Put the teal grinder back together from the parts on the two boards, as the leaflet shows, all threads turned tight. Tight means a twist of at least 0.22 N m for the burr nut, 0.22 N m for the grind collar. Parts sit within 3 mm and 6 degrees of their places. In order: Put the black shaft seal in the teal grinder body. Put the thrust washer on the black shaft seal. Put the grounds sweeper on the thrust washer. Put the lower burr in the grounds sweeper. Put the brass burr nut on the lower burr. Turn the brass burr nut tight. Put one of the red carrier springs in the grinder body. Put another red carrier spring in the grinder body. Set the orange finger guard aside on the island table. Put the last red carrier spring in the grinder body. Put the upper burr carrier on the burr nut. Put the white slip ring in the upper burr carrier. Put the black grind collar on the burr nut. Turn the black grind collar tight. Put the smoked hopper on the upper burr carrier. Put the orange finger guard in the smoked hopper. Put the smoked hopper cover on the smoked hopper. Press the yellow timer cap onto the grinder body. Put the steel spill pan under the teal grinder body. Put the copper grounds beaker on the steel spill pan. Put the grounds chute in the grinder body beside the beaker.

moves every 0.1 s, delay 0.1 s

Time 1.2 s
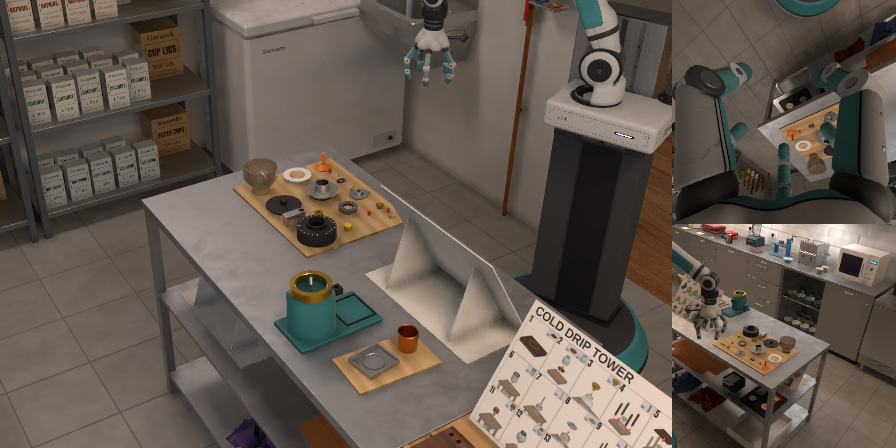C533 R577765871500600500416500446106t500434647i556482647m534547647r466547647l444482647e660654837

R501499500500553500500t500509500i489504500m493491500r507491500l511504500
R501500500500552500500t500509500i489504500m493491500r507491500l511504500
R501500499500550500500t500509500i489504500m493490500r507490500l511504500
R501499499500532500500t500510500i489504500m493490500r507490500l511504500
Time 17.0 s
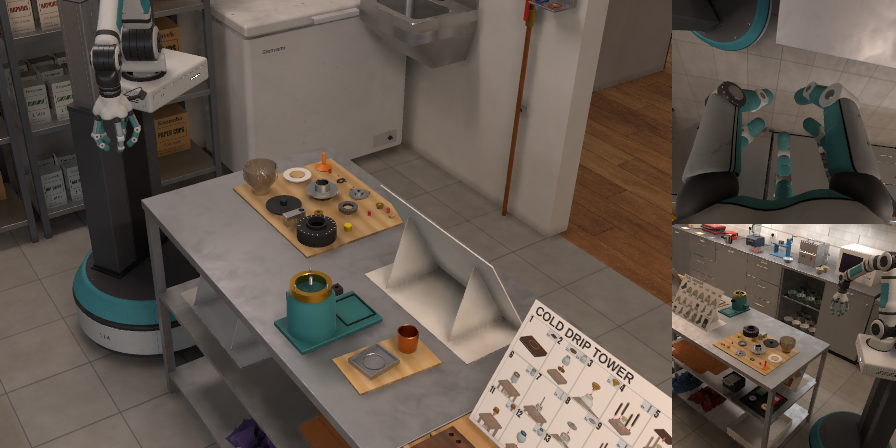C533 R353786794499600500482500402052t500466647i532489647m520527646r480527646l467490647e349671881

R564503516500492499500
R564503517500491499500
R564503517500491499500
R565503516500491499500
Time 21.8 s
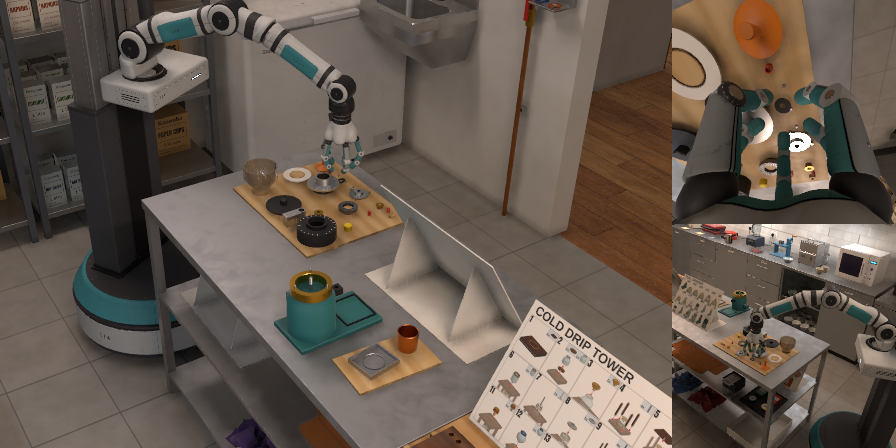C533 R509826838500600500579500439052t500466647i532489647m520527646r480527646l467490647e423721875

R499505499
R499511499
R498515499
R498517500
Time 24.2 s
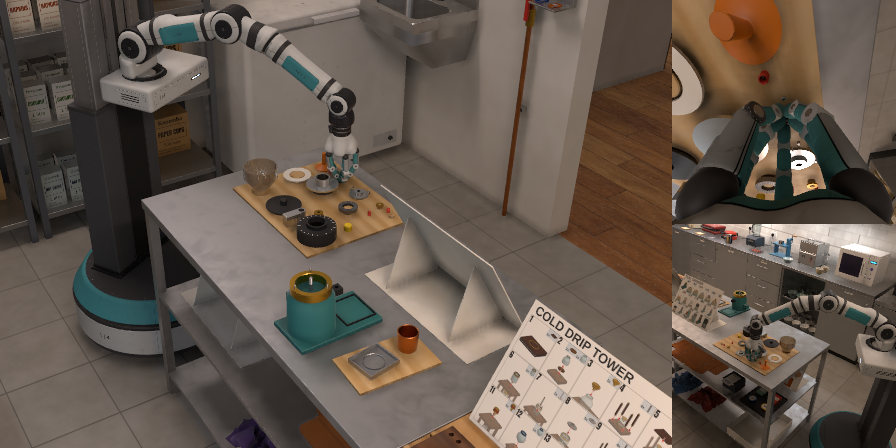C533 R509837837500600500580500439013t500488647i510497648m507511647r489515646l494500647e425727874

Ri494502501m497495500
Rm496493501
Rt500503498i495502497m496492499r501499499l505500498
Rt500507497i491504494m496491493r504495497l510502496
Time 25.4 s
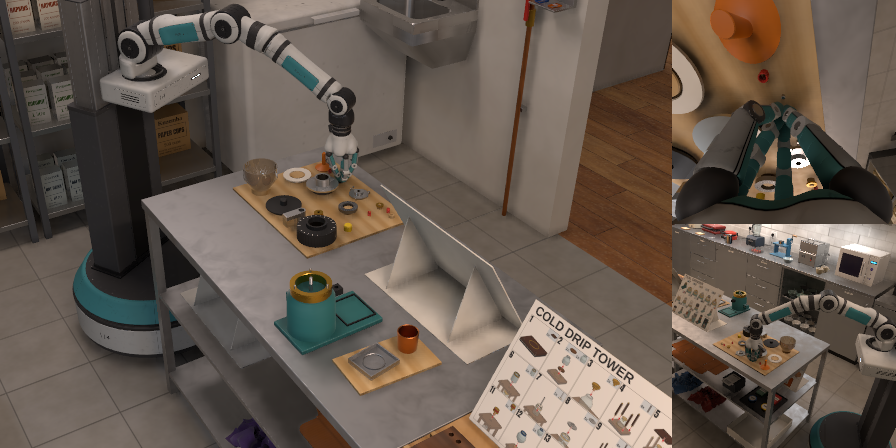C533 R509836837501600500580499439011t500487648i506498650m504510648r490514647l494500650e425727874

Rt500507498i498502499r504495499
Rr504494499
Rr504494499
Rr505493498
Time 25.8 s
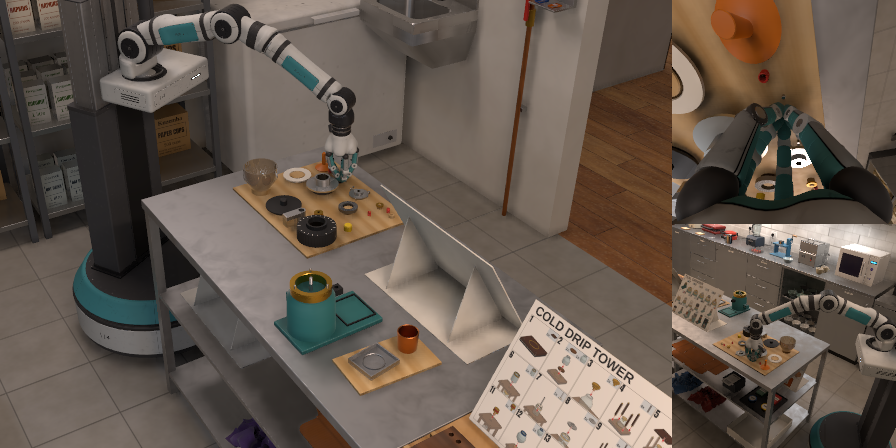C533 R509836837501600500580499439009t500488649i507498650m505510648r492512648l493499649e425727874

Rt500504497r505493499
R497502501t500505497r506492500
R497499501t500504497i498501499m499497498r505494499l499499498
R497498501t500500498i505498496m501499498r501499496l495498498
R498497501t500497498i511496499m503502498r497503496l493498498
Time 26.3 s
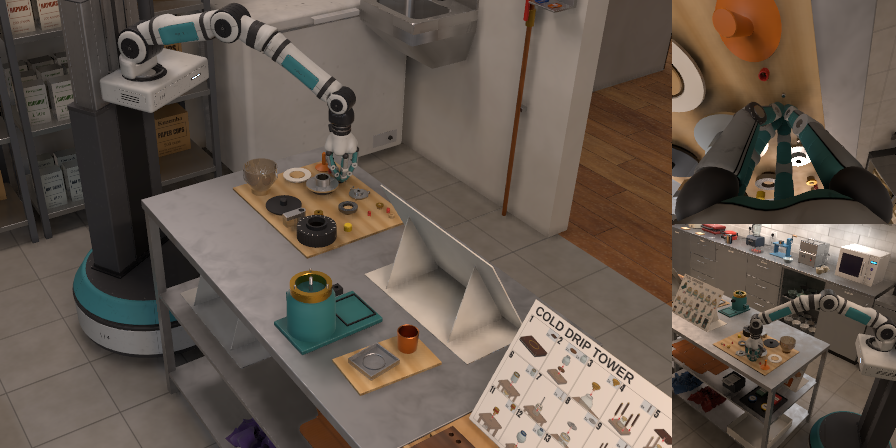C533 R509835837501600499580499439008t500488649i508498650m506511649r493510651l492498649e425726874

R498493501t500494498i513495498m505505498r495506496l490497499
R498488500t500492499i511496498m506507499r494508498l489496500
R499485500t500489500i510497498m507509500r493509500l488496500
R499485500t500490500i509497499m506509500r494509500l489497500
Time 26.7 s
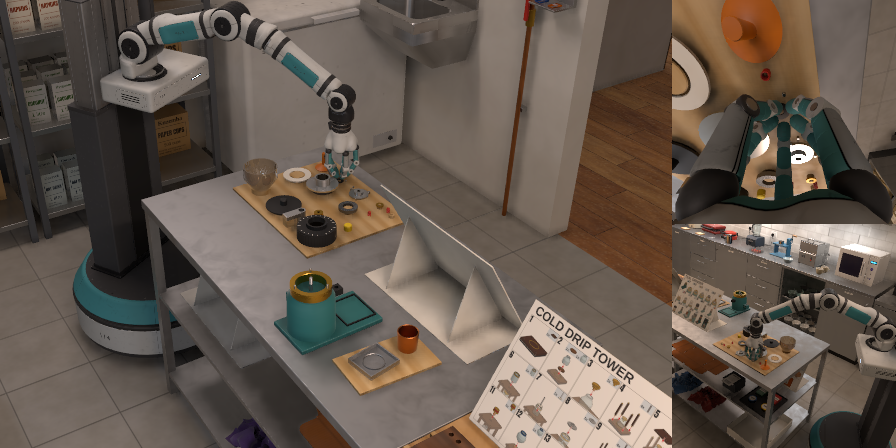C533 R509833838500600500580500439019t500482646i518494647m510514646r490514646l484495646e424725874

R499486500
R499489500t500497500r498503500
R499492499
R499494499
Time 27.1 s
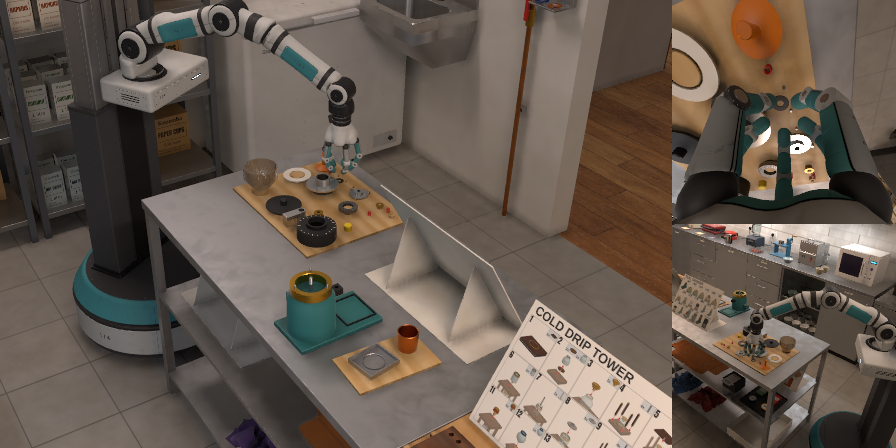C533 R509827838500600500580500439039t500472646i526491646m516522646r484522646l474492646e423722875

hold
hold
hold
R497505498500493500500t500504500i497501500m499498500r501498500l503500500
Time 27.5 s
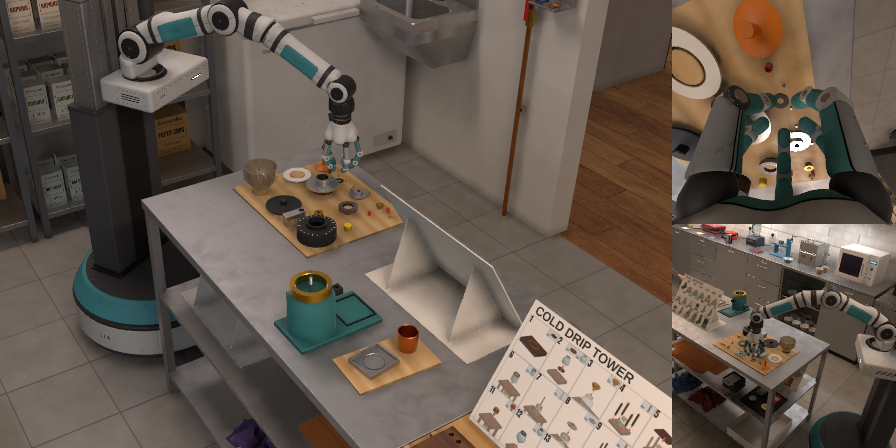C533 R509826838500600500580500439040t500472647i527491646m516523646r484522646l473492646e423721875

R495511496500488500500t500505500i496502500m498496500r502497500l504501500
R496515496500491500500t500505500i496502500r502497500
R498517499t500505500i495502500m498496500r502497500l504501500
R499516500i495501500m497497500r502497500l504501500
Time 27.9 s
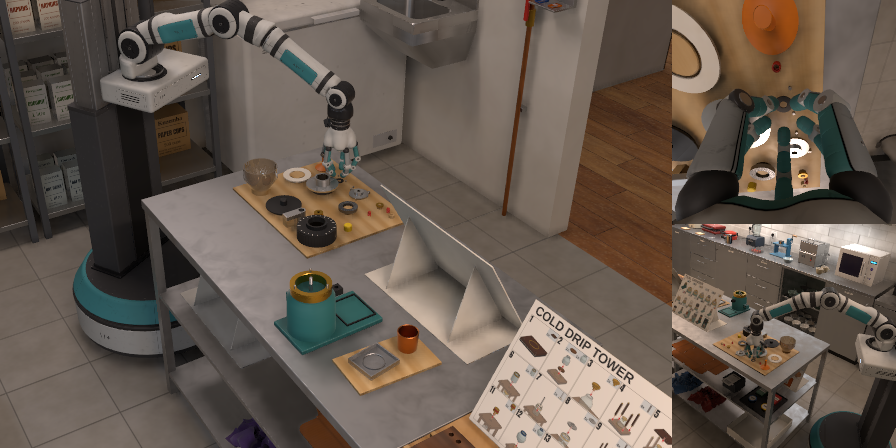C533 R508832836500600500586500449032t500477647i523493647m514520646r486520646l476492646e424723874

R498513500m498497500r502497500l502501501
R497512500t500503498i496501498m498497498r502497498l499500500
R497510500t500507497i492503496m495493496r505493496l501501500
R497508499t500508496i490503494m494491495r506491495l501501499
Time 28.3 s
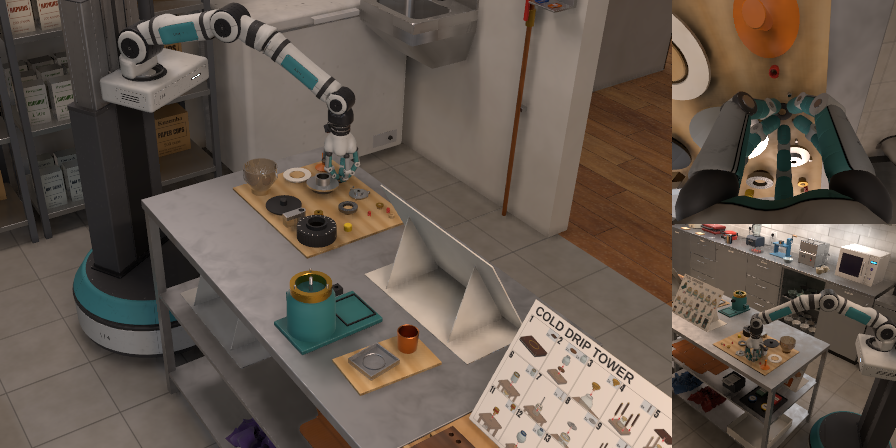C533 R508836837500600499586500450023t500481646i518494646m512516645r488516645l489496641e425726874

R497506499t500507497i491503495m495493496r506492496l500501500
hold
Rt500500501i500500501m500501501r500500501l494499504
Rt500497502i505499503m503504503r497504502l490497506
Ri504499503r498503502l491498506
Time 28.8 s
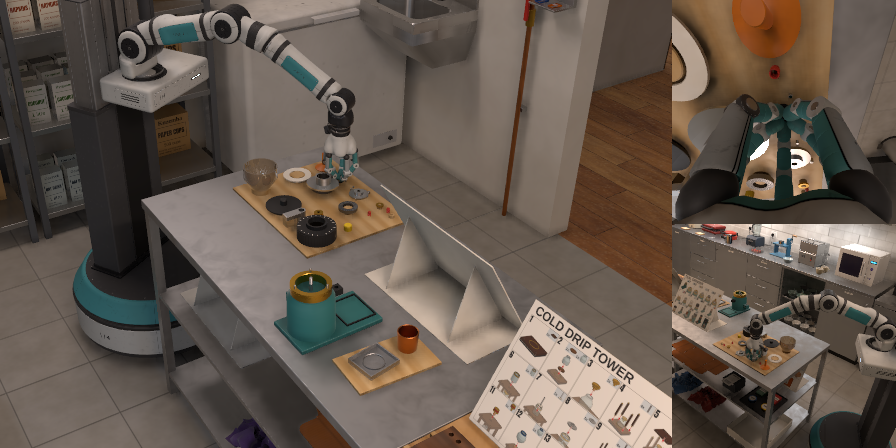C533 R508836836500600499586500449010t500487644i511496642m507510642r493510643l493497639e425727874

Rt500501500i501500501m500500501r500500501l493498505
Rt500505498i494502497m497495497r503495497l498500502
Rt500506497i492502496m495493496r505493496l499500501
Rt500505498i493502497l500500501
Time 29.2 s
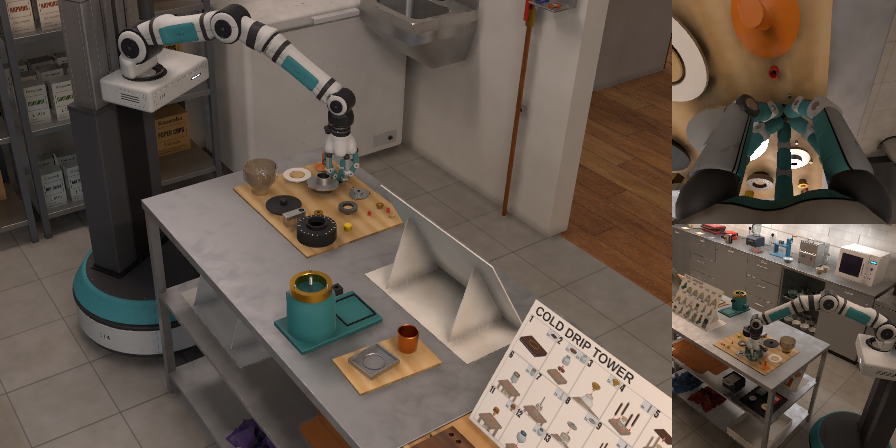C533 R508836836500600499586500449012t500486645i513496644m508511644r492512644l493497640e425727874

Rt500499501i503499502m502502502r499502502l492498505
hold
Ri503500502m502502502r499501501l492498505
Rt500501500i500500501
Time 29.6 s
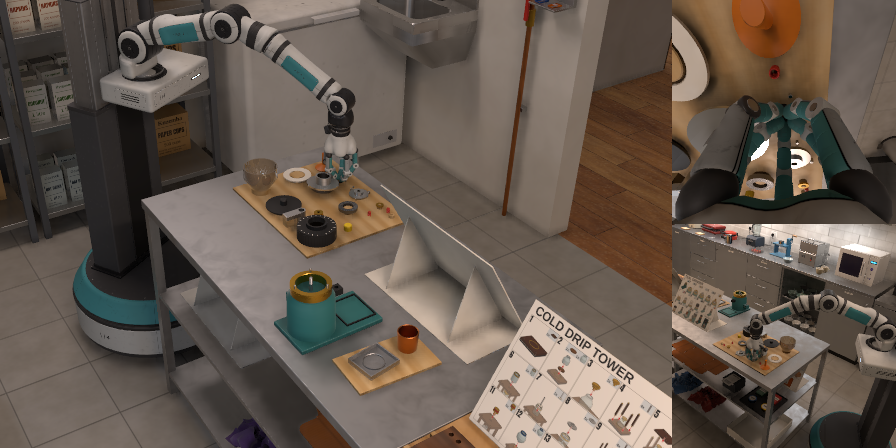C533 R508836836500600499586500449012t500486645i512496644m508511644r492512644l493497640e425727874

Rt500504498i496502498m497497498r502496498l497500502
Rt500507496i492503495m495493495r505493495l501501500
Rt500507497i492502496r505493496
Rt500500501i502499501m501501501r499501500l493498504
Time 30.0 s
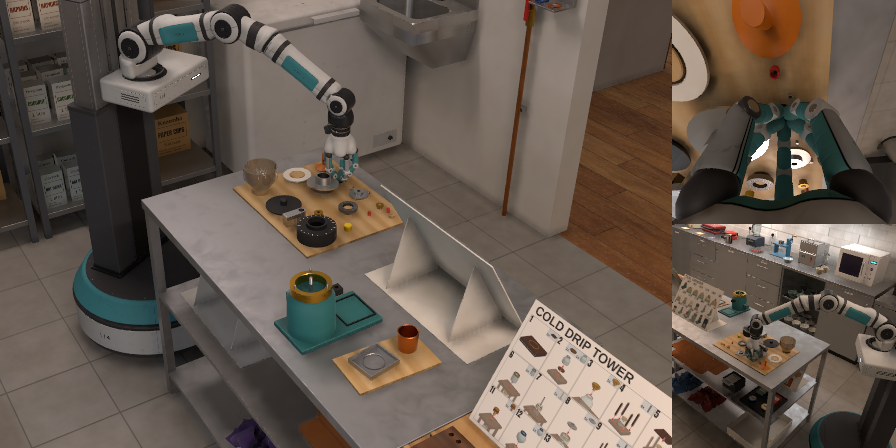C533 R508836836500600499586500449008t500488644i510497643m506509643r493510643l494498640e425727874

Rr499501501
Ri502500501
Rt500502499l494498504
Ri499500500m500499500r501499500
Rt500505498i495502498m497496498r503495498l498500502
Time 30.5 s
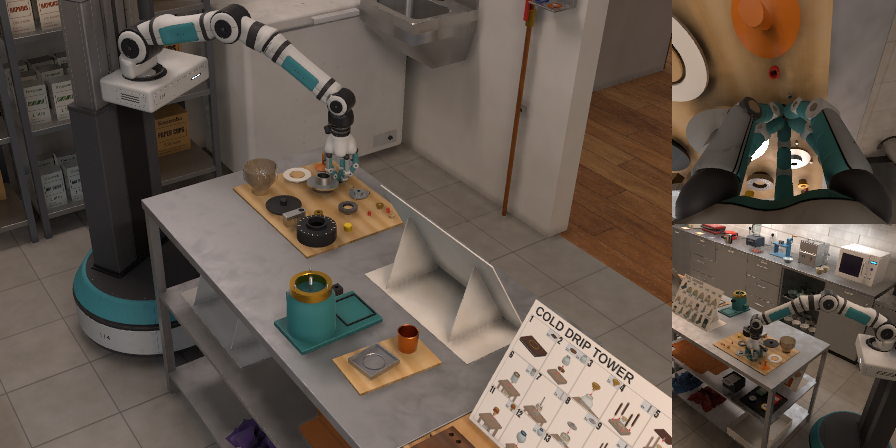C533 R508836836500600499586500449011t500487646i512496644m508511644r492512645l493497641e425727874

Rt500502499i499500500m500499500r501499500l495498504
Rr500499500
Rt500502499r501499499l495498503
Ri499500500m500499500
Rl495499503
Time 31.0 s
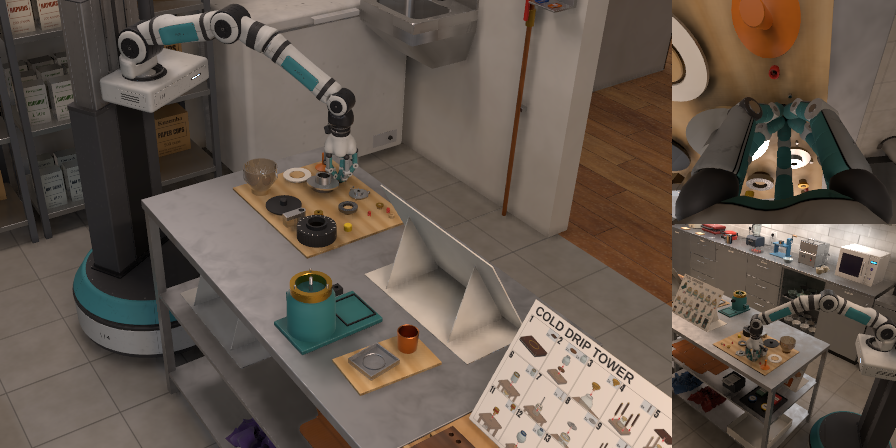C533 R508836836500600499586500449010t500487646i511496645m508510645r493511645l494498641e425727874

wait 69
R497501500
R497499500
R498497500
R498495500
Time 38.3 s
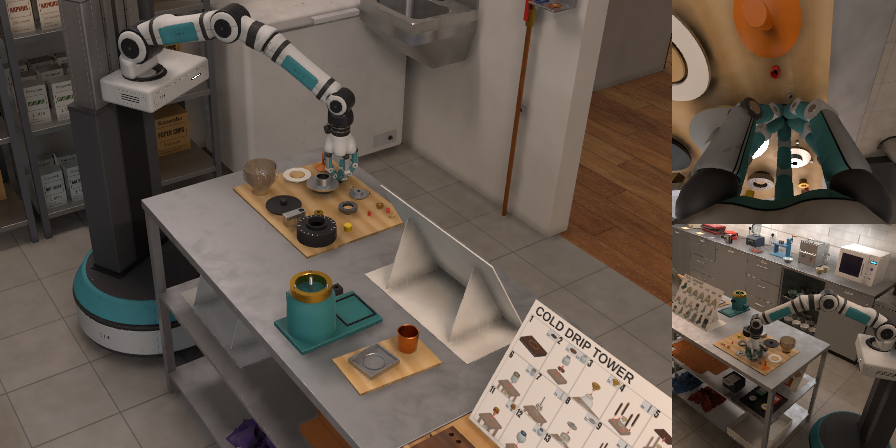C533 R508836836500600499586500449010t500487646i511496645m507510645r492511645l492498642e425727874

R498493500
R498490500
R499489500
R499489500t500502501i500500502m500500502r499500502l498499503
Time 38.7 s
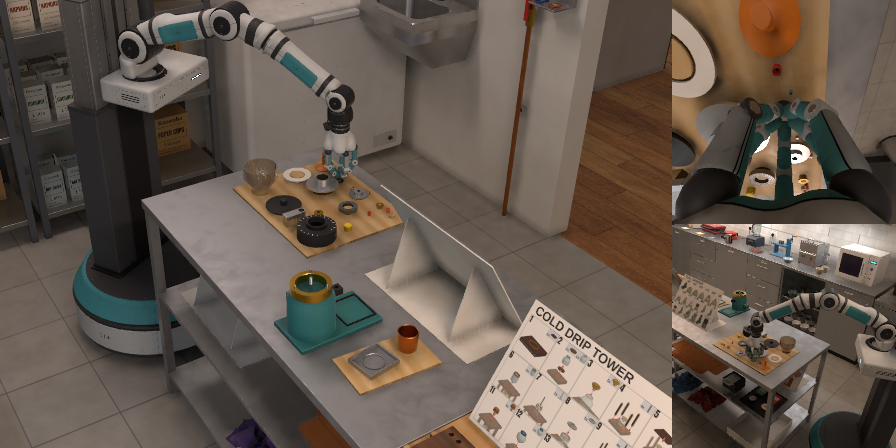C533 R508833836500600500586500449010t500487646i511496645m507510645r493511645l490497644e424725874

R499491500t500504501i499501502m499499502r500499502l500500503
R499494499i498501501m499498501r501498501
Rt500506499i495501500m497496500r503496500l504501500
Rt500507499i494501501m497495500r503495500l505501500
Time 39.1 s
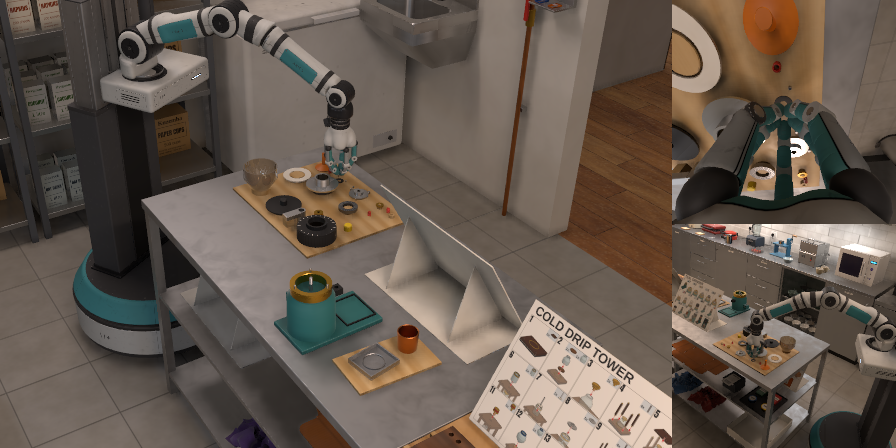C533 R508830836500600500586500449009t500489648i511497647m507510647r492511647l489497647e423723874

Ri493502502m496495500r503495500l506501501
Ri493502501m495493501r505493501l507502502
R499498500t500502497i495501498m497494500r504494500l505501500
R499495500t500499497i504498497m501500496r500499496l499499496
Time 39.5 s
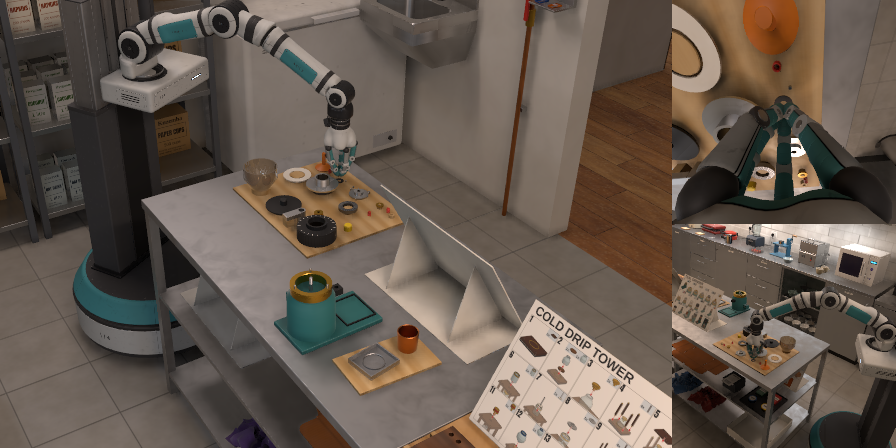C533 R508830836500600500586500449007t500489650i510497652m506510652r493510651l490497651e423723874

R499492500t500495498i508497498m503503495r497504497l493497497
R498492500t500493498i509497496m507509497r496506496l491497496
R498494500t500491499i511497497m507509497r495508498l488497498
R499496500t500490500i511497498m507509499r494509499l489497499
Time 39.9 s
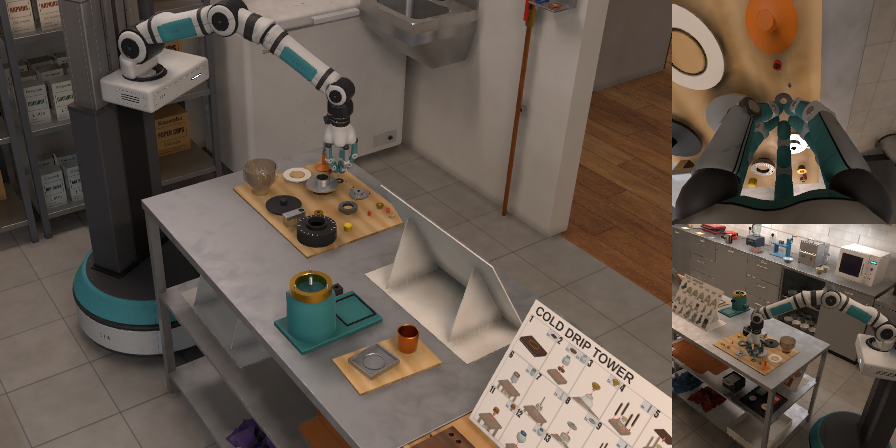C533 R508827836500600500586500449017t500483647i515495648m509513648r491513647l485495648e423722874

Rt500491500i509497499m505507499r494508500l491497499
Ri506498500
hold
hold
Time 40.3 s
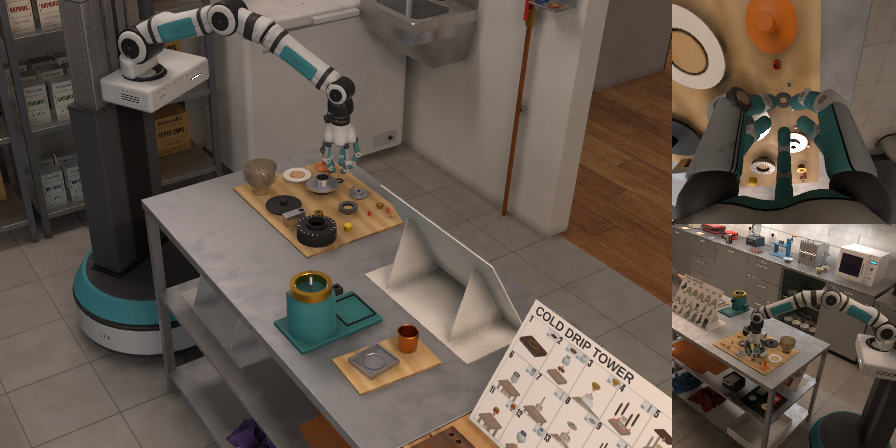C533 R508827836500600500586500449037t500473647i525492647m515521647r485521647l476492646e423721874

Rl499500500
R498500499t500502500i498501500m499498500r501498500l501500500
R498504499500501500500t500503499i497501499m498497499r502497499l502501499
R498510499500503500500t500506498i492503497m495494497r505493497l507502497
R499514499t500502500i499500500m499499500r501499500l502501500
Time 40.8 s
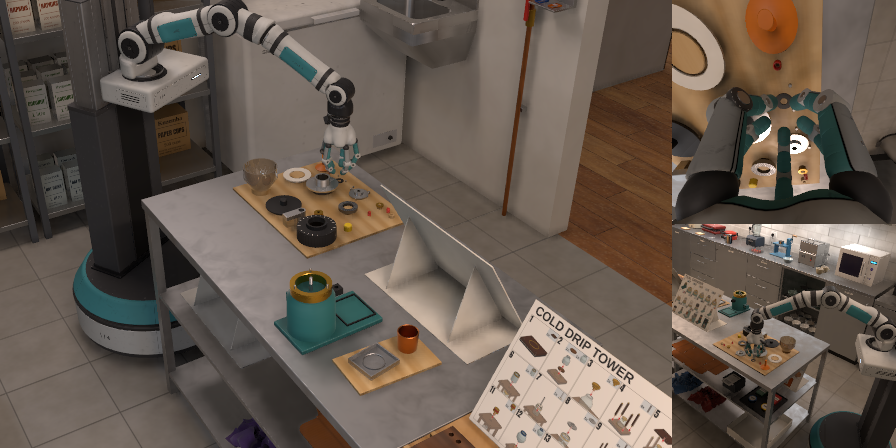C533 R508828836500600500586500448034t500475646i523492646m514520646r485520646l476492646e423722874

R499516499t500502499i497501499m498498499r502497499l502501499
R499514500t500499501i503499501m502502501r498502501l497499502
R498512500l497499503
R497511500r499502501l494498504
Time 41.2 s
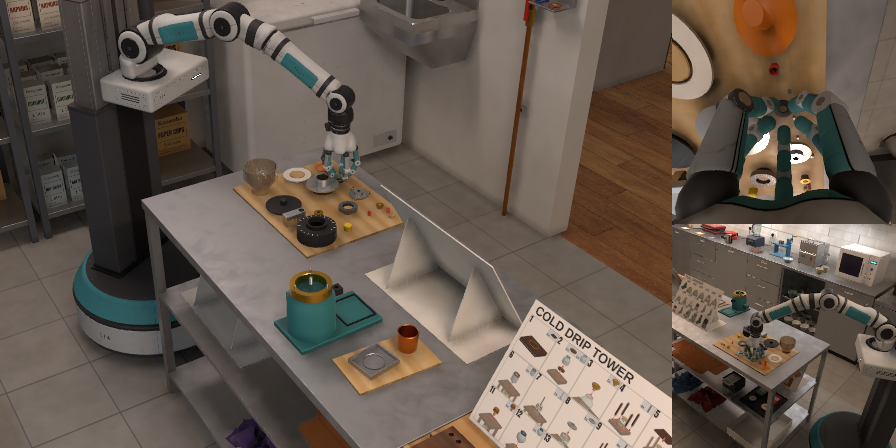C533 R508834836500600499585500447029t500477646i521493646m513518646r487518646l483494643e424725874

R497511500l490497506
Rm500500501l486496507
Rl484496508
Rl482495508
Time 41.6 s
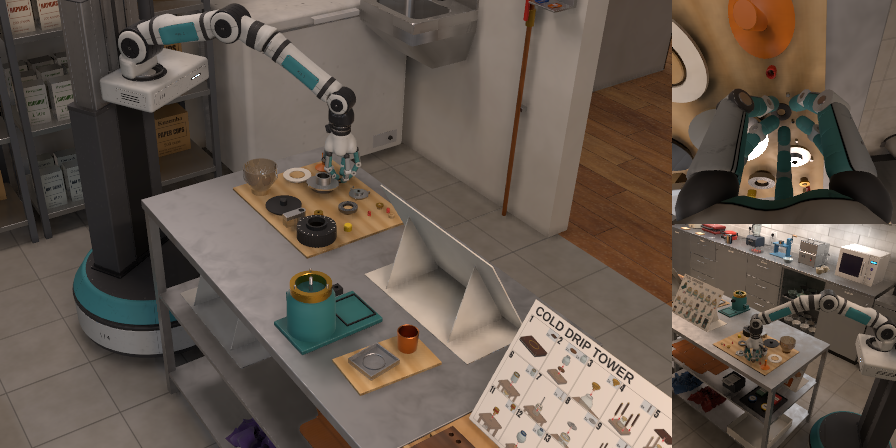C533 R508835837500600499585500447032t500476647i523492646m514519646r486520647l487495642e425727874

Rl481495507
R496505498l482495506
Rl486496504
Rl488497503
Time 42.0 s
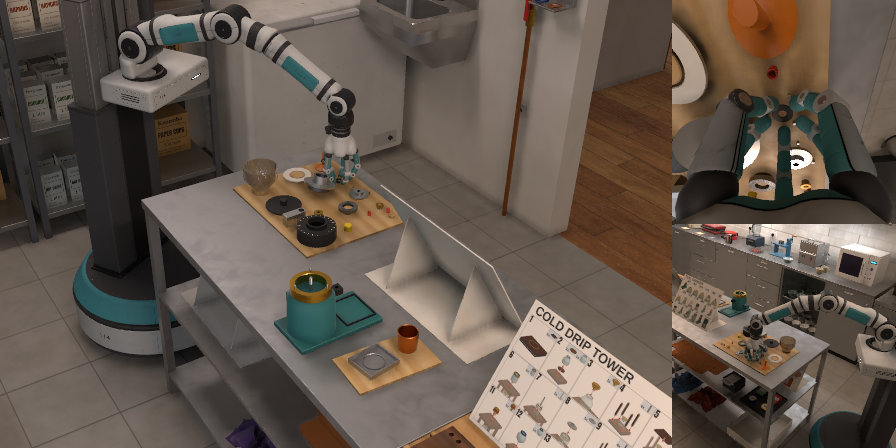C533 R508837836499600499585500447032t500476647i523492646m514519647r486520647l476492648e425727874

hold
Rl491498502
Rl493498502
Rl494499501
Rl495499501
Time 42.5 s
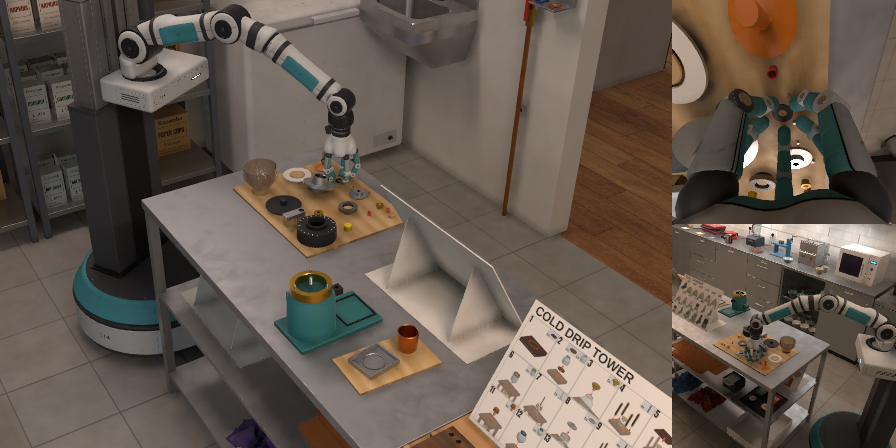C533 R508836836500600499585500447032t500476647i523492646m514519647r486520647l473491648e425727873

hold
Rl496499501
R496503499t500502500i499500500m499498500r501499500l500501500
Rt500505500i496501500m497496500r503496500l506502499
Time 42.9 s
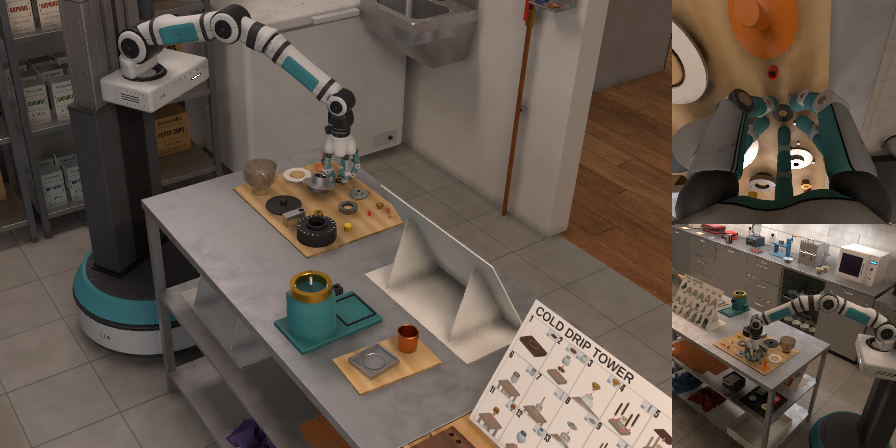C533 R508837836499600499585500447032t500476647i523492646m514519647r486520647l474491648e425727873

Rt500505500m497496500l506502499
Rt500505500i496502501m496496500r503496500l506502500
Rt500505500i496502500m496496500r503496500l505501500
Rt500505500i495502500m496496500r503496500l505501500
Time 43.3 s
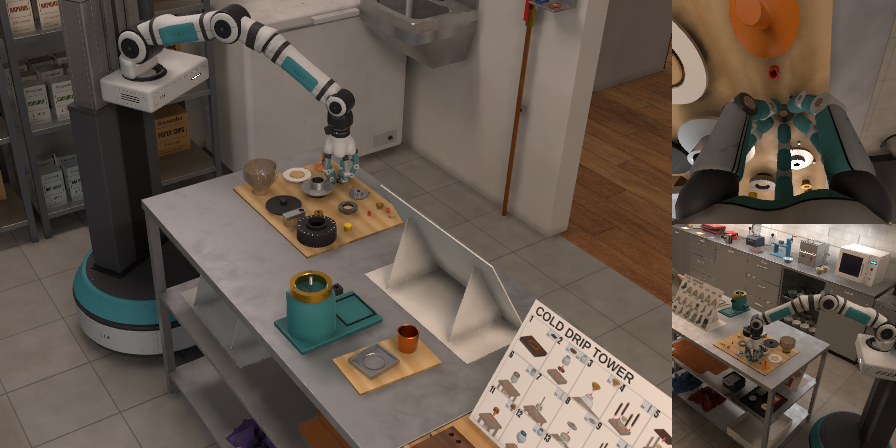C533 R508837836500600499585500447023t500481647i520493647m512515647r489516647l480494647e425727873

Rt500505500i495502500m496496500r503495500l506501500
Rt500505500i495501500m496496500r503495500l505502500
Rt500505500i495501500m496496500r503495500l505502500
Rt500500499m496495499l506502499
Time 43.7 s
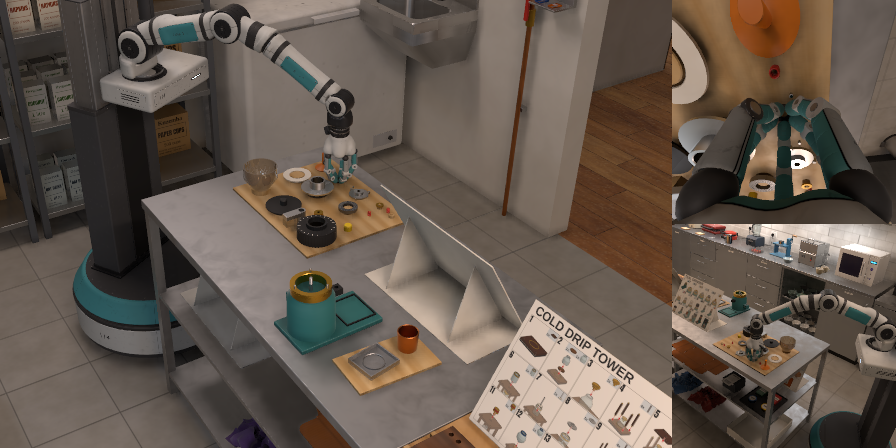C533 R508837836500600500585499447012t500487647i515495647m509511647r491512647l485495647e425727873

Rt500504498i495501497m496496497r503495497l505502497
Rt500507496i491503494m494492494r506492494l509504494
Rt500511494i486505491m491488490r509488490l514505491
Rm491488491r509488491
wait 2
R497499501
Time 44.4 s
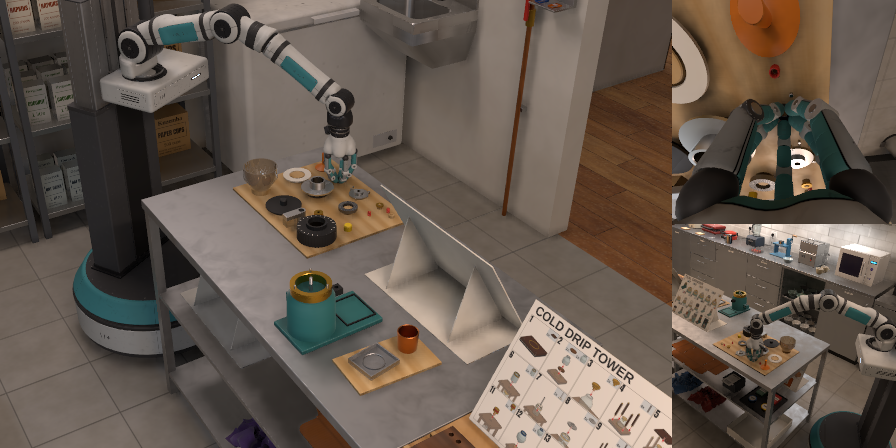C533 R508836836500600499585499447012t500487647i514495647m509511648r492512648l486495648e425727873

R497495501
R498491500
R499485500500501500500
R500478501500505500500
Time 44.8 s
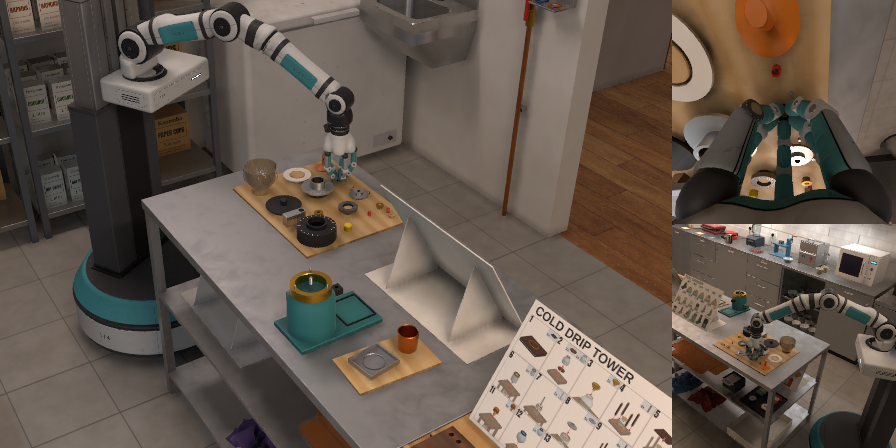C533 R507834836500600500585500447011t500487647i514496647m509511648r492512648l486495648e424725873

R501470503500511500500
R503459506500520500500
R504452509501528500500
R505450511501533500500
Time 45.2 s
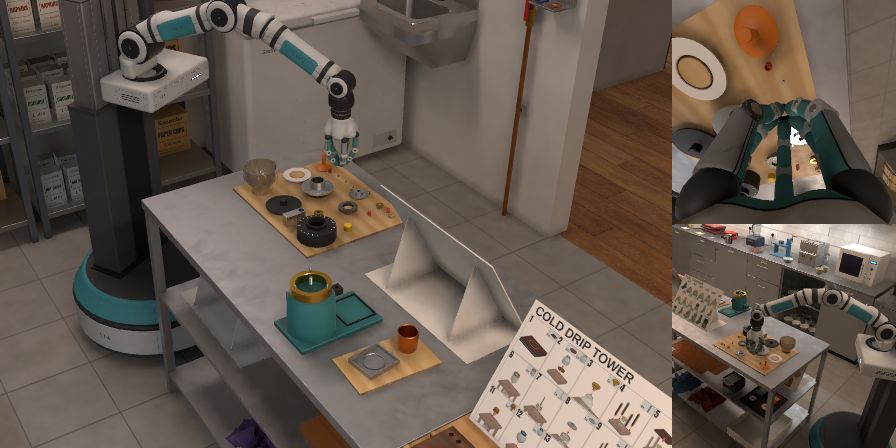C533 R509819838500600500570500429011t500487647i514496647m509511648r492512648l486495648e422719875

R506451511500534500500
R506452511500533500500
R506453511500531500500
R505459509500524500500
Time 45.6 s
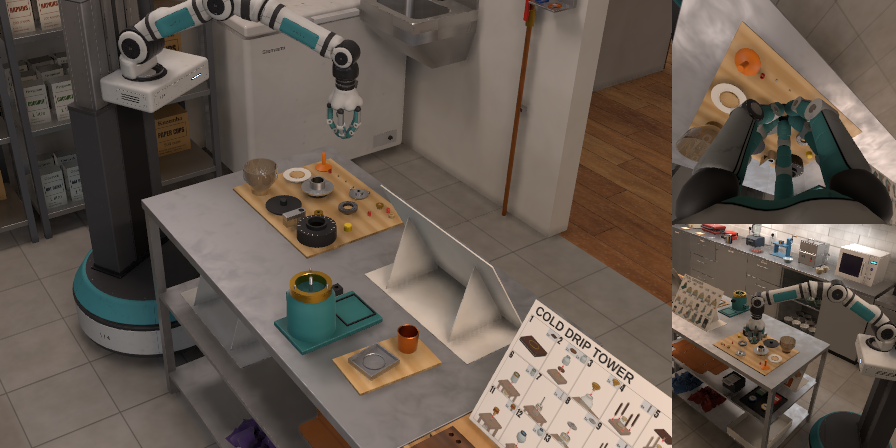C533 R512798843500600500527500404011t500487647i514496647m509511648r492512648l486495648e420711879

R503467507500516500500
R502478505501509500500
R501486503501504500500
R499494501
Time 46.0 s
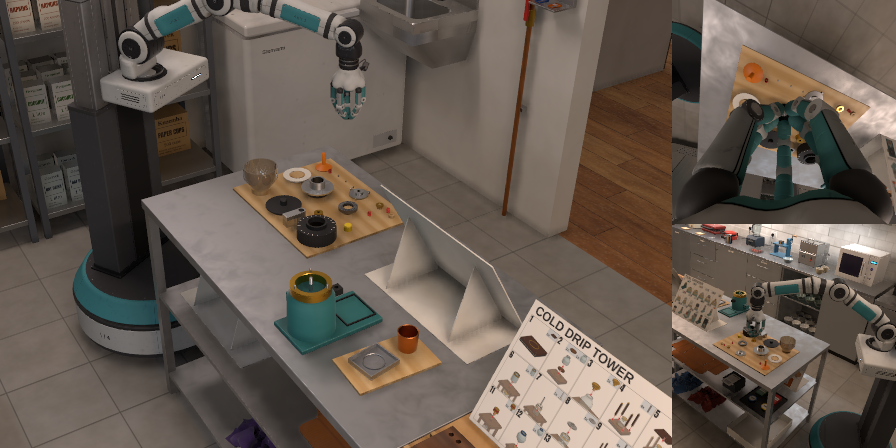C533 R514786846500600500506500400011t500487647i514496647m509511648r492512648l486495648e419708881

hold
hold
hold
B499496500
B497489500
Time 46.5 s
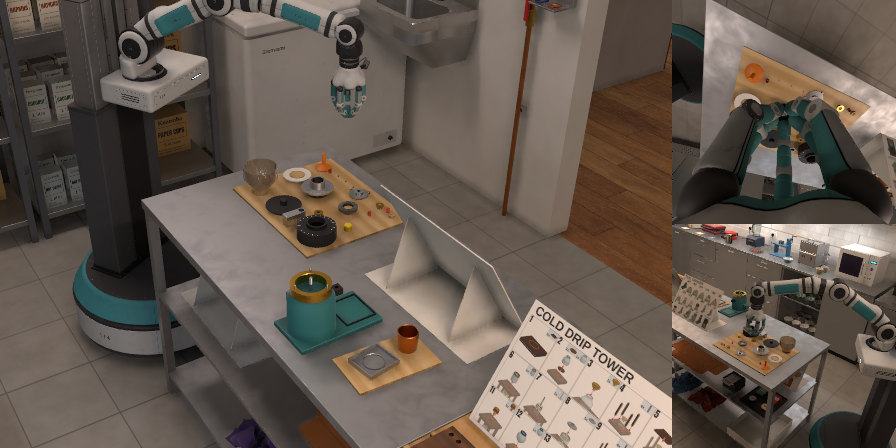C533 R514785846500600500506500400011t500487647i514496647m509511648r492512648l486495648e419708881

B494480500
B492472500
B490465501
B488459501
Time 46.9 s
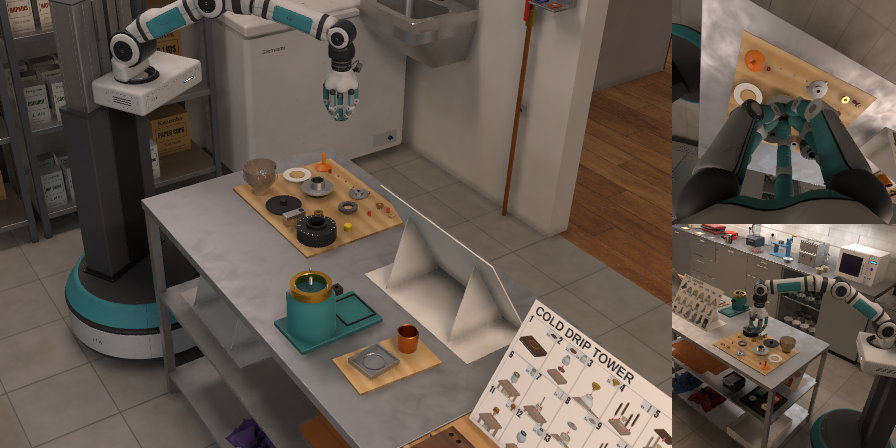C533 R507785839500600500506500400011t500487647i514496647m509511648r492512648l486495648e413708875

B486453501
B485447500
B483442500
B482439501
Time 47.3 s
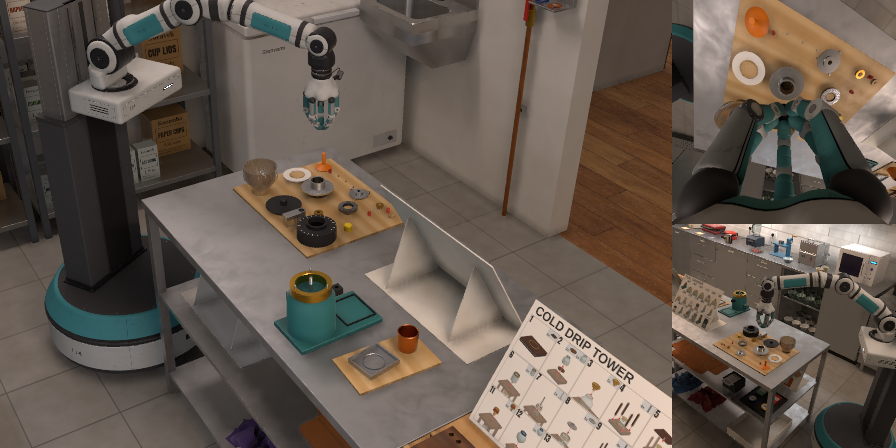C533 R491785823500600500506500400011t500487647i514496647m509511648r492512648l486495648e398708860

B481436501
B481434501
B481432501
B481433500
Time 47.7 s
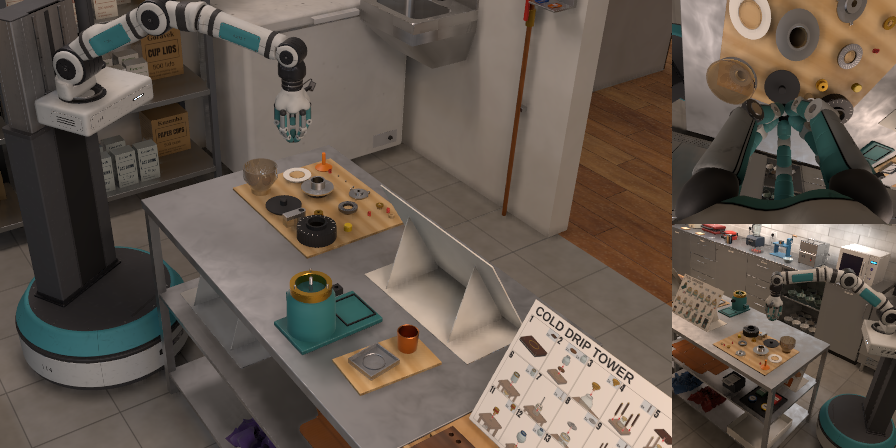C533 R471785802500600500506500400011t500487647i514496647m509511648r492512648l486495648e379708840

B480434500
B481436501
B482439501
B483443501
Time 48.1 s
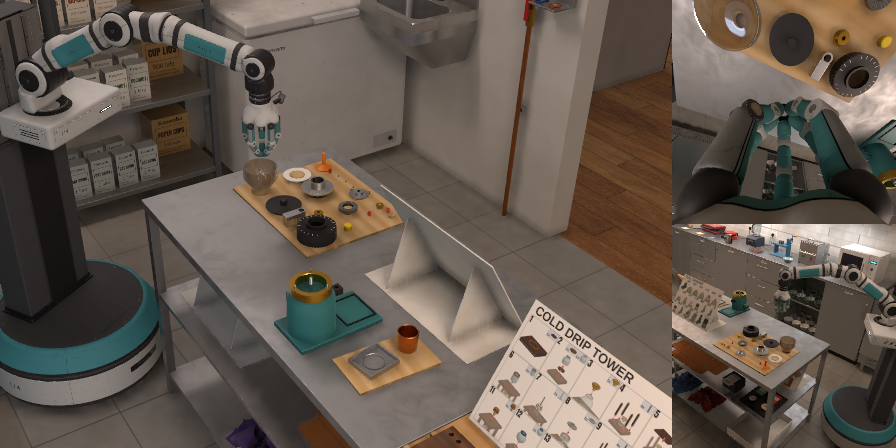C533 R450785781500600500506500400011t500487647i514496647m509511648r492512648l486495648e358708818

R499499500 B485447501
B487453500
B488460500
B490467500
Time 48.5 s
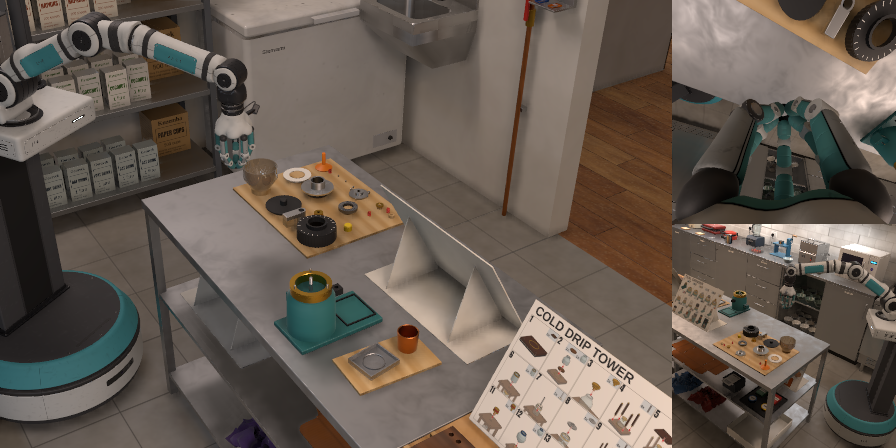C533 R435785764500600501506501400011t500487647i514496647m509511648r492512648l486495648e341709800

B492473501
B495481500
B497489500
B500496500
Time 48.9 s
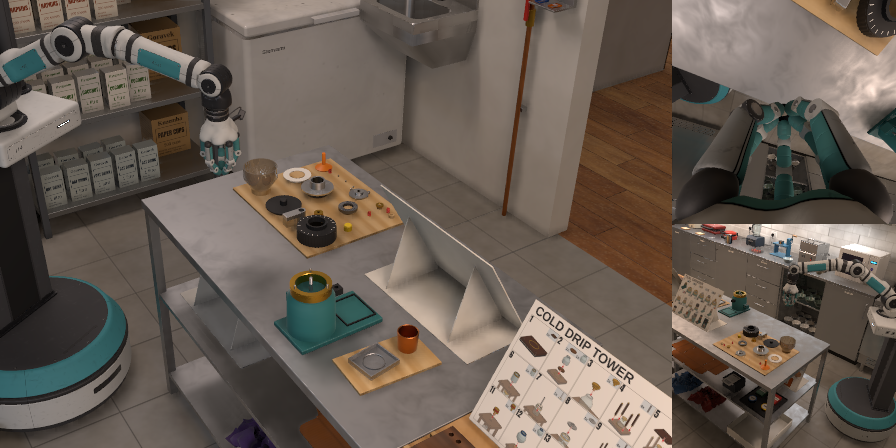C533 R427785756500600501507501400011t500487647i514496647m509511648r492512648l486495648e333709791

B504498500
B510496500
B515492500
B521488500
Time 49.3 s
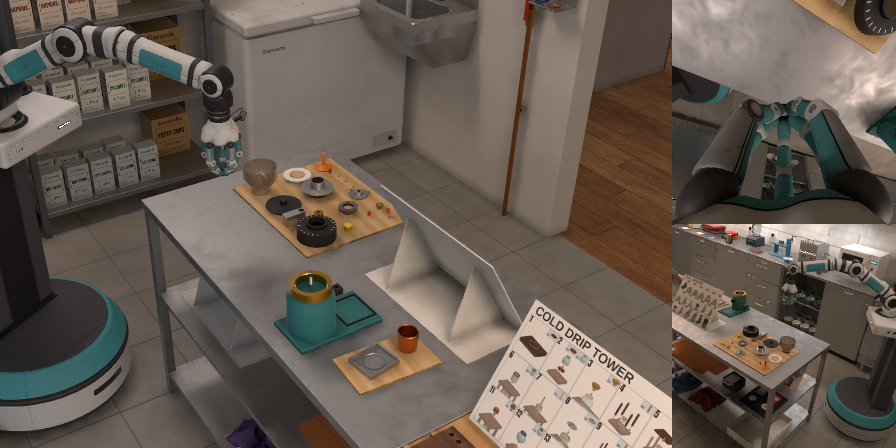C533 R429785754500600500507500400011t500487647i514496647m509511648r492512648l486495648e333709789

B526485500
B531483501
B535481501
B539479500
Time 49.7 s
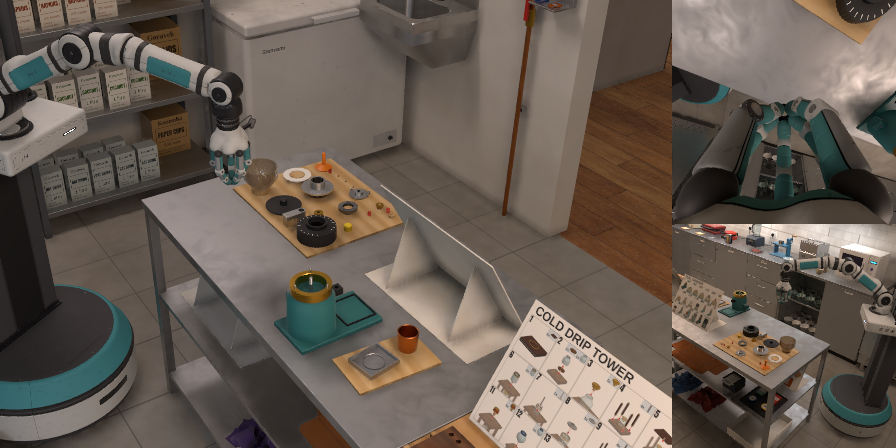C533 R437785742500600500507500400011t500487647i514496647m509511648r492512648l486495648e340709778

B542477500
B545475500
B548473500
B550472500
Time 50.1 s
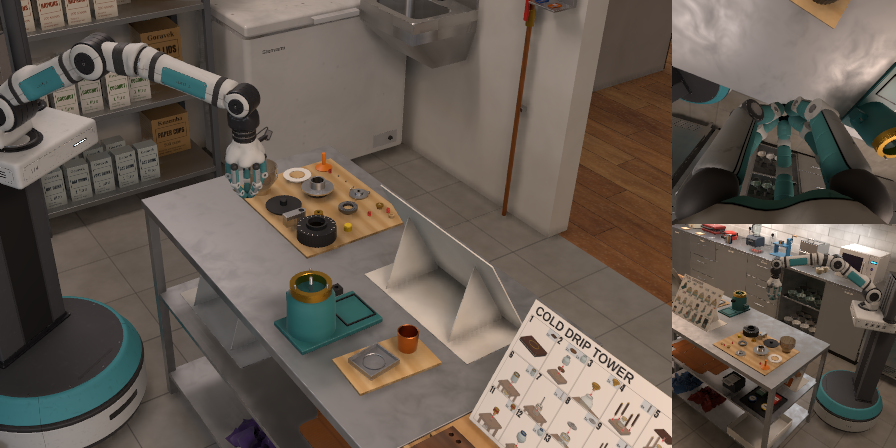C533 R449785725500600500507500400011t500487647i514496647m509511648r492512648l486495648e352709761

B550472501
B551472501
B551472500
B550472500
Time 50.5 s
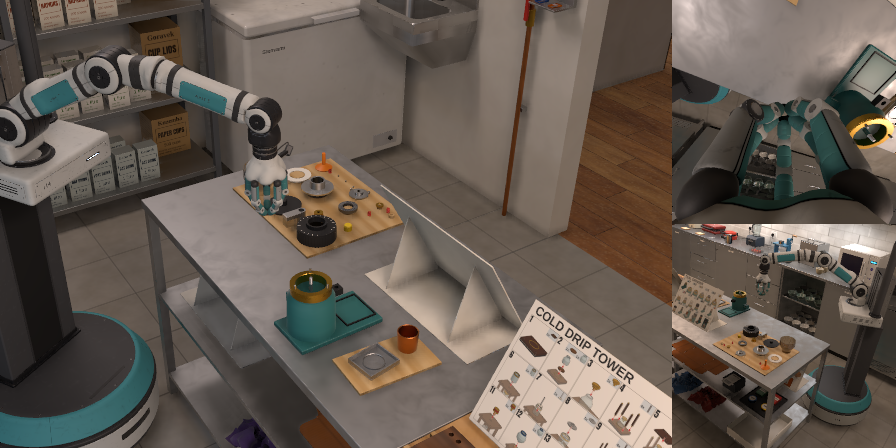C533 R463785704500600500507500400011t500487647i514496647m509511648r492512648l486495648e366708740

B549473500
B547474500
B545476501
B542477501
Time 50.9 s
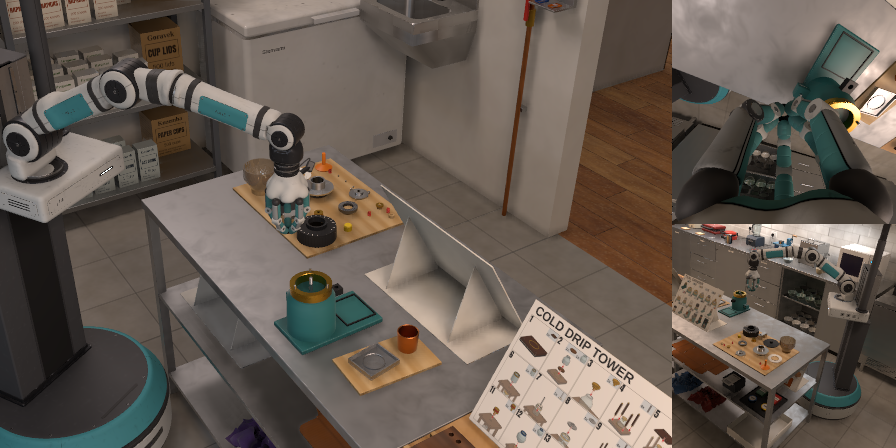C533 R477785684500600500507500400011t500487647i514496647m509511648r492512648l486495648e380708720

B538479500
B533481500
B529484500
B524487500
